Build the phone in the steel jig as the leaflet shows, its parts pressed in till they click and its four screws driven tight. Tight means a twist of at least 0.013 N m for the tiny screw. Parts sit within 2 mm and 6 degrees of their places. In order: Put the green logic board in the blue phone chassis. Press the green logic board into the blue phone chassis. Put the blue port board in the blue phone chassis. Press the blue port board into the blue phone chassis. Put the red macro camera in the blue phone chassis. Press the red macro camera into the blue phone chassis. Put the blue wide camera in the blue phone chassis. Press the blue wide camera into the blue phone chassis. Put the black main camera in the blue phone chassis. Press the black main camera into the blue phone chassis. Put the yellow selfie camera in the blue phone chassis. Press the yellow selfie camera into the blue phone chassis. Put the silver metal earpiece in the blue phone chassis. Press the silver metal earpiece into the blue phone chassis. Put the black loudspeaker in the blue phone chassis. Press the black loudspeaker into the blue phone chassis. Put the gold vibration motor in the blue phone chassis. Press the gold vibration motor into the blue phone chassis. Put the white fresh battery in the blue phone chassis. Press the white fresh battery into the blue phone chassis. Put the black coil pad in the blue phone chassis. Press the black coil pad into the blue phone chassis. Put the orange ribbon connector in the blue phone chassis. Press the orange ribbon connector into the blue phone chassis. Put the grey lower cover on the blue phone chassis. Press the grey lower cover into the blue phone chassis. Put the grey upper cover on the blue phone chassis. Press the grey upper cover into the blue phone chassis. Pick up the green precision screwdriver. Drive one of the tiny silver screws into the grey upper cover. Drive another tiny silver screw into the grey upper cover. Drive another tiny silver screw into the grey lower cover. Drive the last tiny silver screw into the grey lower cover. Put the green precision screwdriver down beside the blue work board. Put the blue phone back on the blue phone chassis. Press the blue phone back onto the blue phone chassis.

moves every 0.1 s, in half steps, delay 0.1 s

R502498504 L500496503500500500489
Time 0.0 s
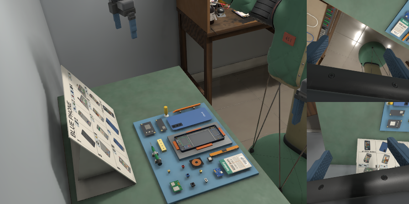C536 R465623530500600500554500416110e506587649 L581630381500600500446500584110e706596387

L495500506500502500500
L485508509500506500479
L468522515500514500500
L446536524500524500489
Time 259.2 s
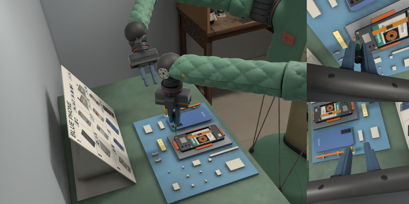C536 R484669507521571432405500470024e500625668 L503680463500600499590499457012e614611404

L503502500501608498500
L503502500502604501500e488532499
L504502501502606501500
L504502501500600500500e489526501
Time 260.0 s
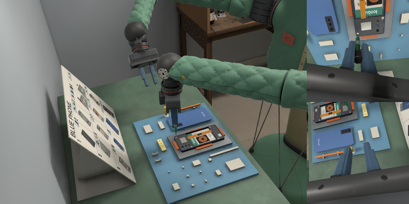C536 R484669507521571432405500470024e500625668 L503680463500600500495500400012e614618402

hold
hold
hold
L503496500
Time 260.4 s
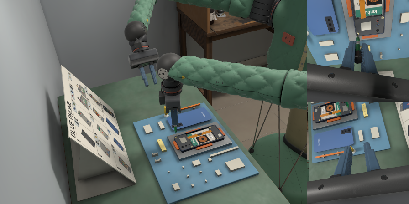C536 R484669507521571432405500470024e500625668 L503680463500600500494500400012e614618402

L503490500500498500500
L503490500500484500500
L503492500499466502500
L503490500499436502500e491492508
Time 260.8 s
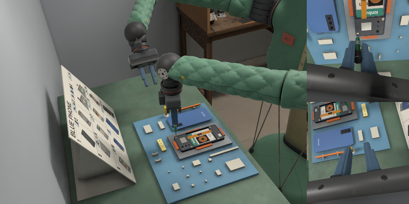C536 R484669507521571432405500470024e500625668 L503680463501600500503500400012e614618402

L503490500499408502500e493484509
L503492500499398502500e489486511
L503500500500396500500e490490510
L504500498500394500500
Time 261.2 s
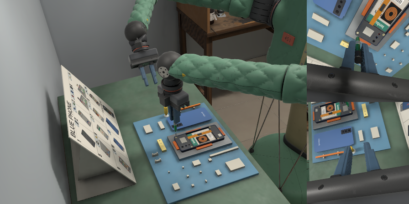C536 R484669507521571432405500470024e500625668 L503679463500600500565500424012e614614403

L503498500500394500500e489488511
L503496500500394500500
L503496500500394500500e491486511
L503496500500392500500
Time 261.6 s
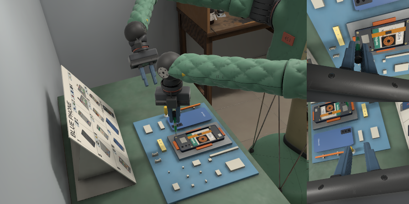C536 R484669507521571432405500470024e500625668 L503679463500600500600500494012e615610404

L503496500500394500500e489484514
L503496500500394500500
L503496500500394500500e489482514
L503498500500396500500
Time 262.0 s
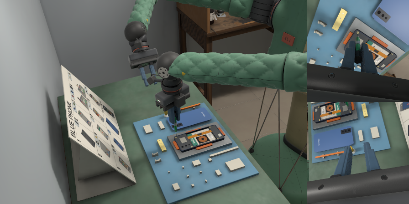C536 R484669507521571432405500470024e500625668 L503679463501600500573500568012e615604406

L503496500499394502500e489480517
L503498500500396500500e488478519
L503496500500396500500
L504496498500394500500e488480519
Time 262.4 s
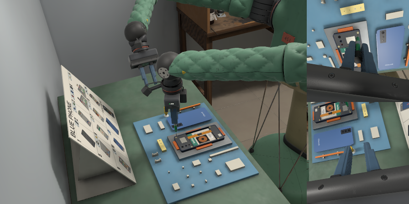C536 R484669507521571432405500470024e500625668 L503679463500600500502500600012e615597409

L504498498500394500500
L503496500499394502500e486474524
L503496500499392502500
L503494500500396500500e485476526
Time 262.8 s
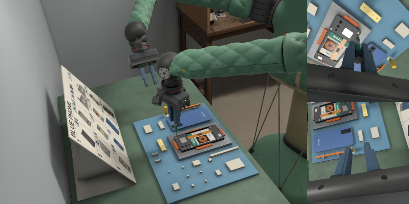C536 R484669507521571432405500470024e500625668 L503679463500600500429500570012e615590412

L503498500500396500500
L503496500499396502500e482474529
L503496500499396502500e482470532
L503496500502392501500e482468536
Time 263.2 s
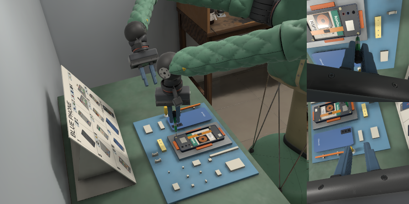C536 R484669507521571432405500470024e500625668 L503679463500600500400500498012e615582418

L503498500502392501500
L503496500500394500500e481472541
L503496500500404500500
L503496500499440502500
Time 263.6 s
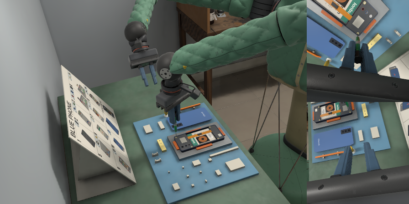C536 R484669507521571432405500470024e500625668 L503679463500600500432500426012e614572426

hold
L504498498
L504496498500500500500
hold
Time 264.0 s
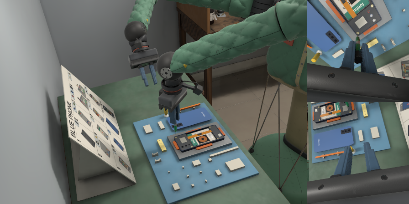C536 R484669507521571432405500470024e500625667 L503679463500600500447500416012e614569428

hold
L503500500
hold
L504502498
L504502498
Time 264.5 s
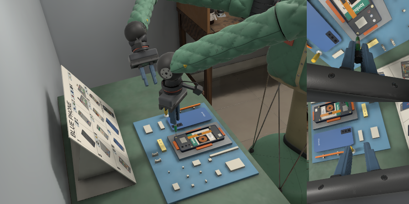C536 R484669507521571432405500470024e500625668 L503679463500600500447500415012e614569428

hold
hold
L503496500
L503492500
hold
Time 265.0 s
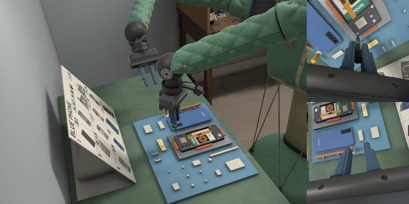C536 R484669507521571432405500470024e500625668 L503680463500600500447500415012e614570428

hold
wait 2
L502498501
L502500501
L503502500
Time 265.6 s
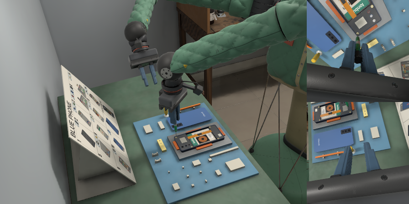C536 R484669507521571432405500470024e500625668 L503679463500600500447500415012e614569428

hold
hold
L503500500
L503504500500502500500
L503504500500518500500
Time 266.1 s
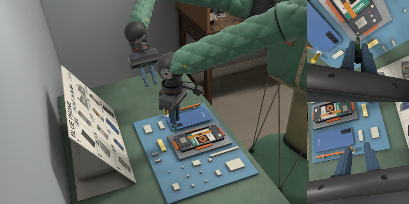C536 R484669507521571432405500470024e500625668 L503680463500600500447500415012e614570428

L503502500500542500500e483530486
L503502500501570498500
L503502500501594498500e488554467
L504502498500606500500
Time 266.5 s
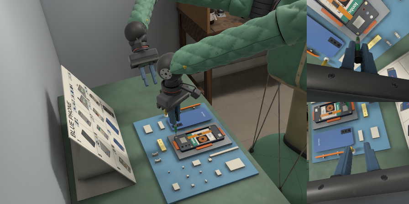C536 R484669507521571432405500470024e500625667 L503680463500600499424500435012e613573425

L504502501500606500500e490558467
L504502501500606500500
L504502501501606498500e485556473
L503502500501608498500
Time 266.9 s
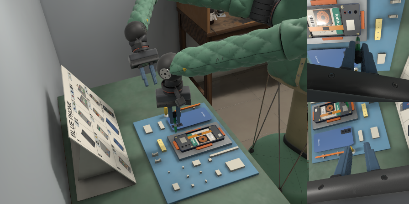C536 R484669507521571432405500470024e500625668 L503680463500600499400500509012e615583417

L503502500501606498500e486552479
L503502500500606500500
L504502501500608500500e487548485
L503502500501606498500
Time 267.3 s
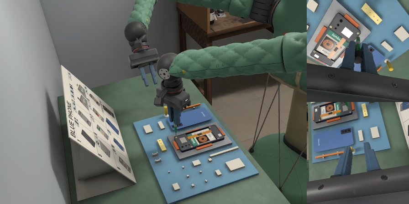C536 R484669507521571432405500470024e500625668 L503680463500600499438500578012e615591412

L503502500501604498500e486546489
L503502500500604500500
L504502501500608500500e487542490
L504502501501606498500e485538493
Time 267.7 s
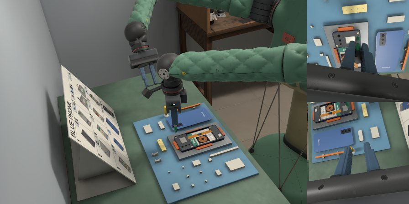C536 R484669507521571432405500470024e500625668 L503680463500600499513500599012e615599408

L503502500501608498500
L503502500500606500500e488540493
L503502500502608501500
L504502501500606500500e489536494
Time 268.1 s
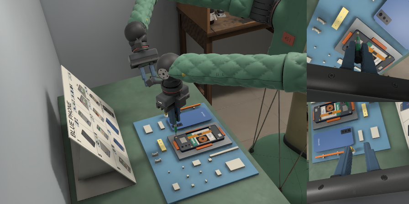C536 R484669507521571432405500470024e500625668 L503680463500600500580500559012e615605406

L503502500500608500500e487532497
L503502500500606500500
L503502500501608498500e487536497
L503502500501606498500
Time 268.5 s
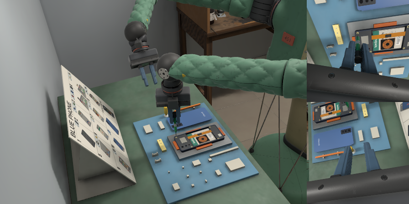C536 R484669507521571432405500470024e500625668 L503680463500600499599500484012e614610404

L504502501500606500500e488532499
L504502501502606501500e491528498
L503502500501608498500
L503502500501606498500e486528502
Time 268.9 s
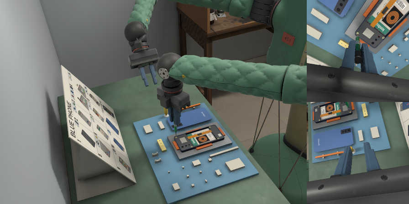C536 R484669507521571432405500470024e500625668 L503680463500600500557500418012e614615403

L503502500500600500500
L504502501500562500500
L504502501500524500500
L503502500
